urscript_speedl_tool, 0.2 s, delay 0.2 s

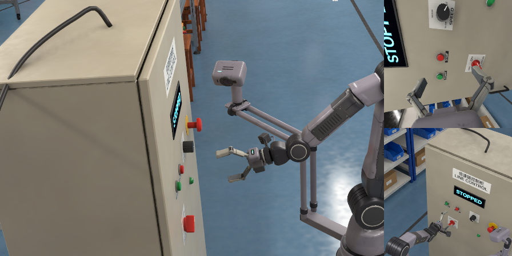R -3 836 1411, -97 24 7, 25 91 32, 92. Camera 2105, -4 45 89, 100 10 0

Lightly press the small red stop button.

halt
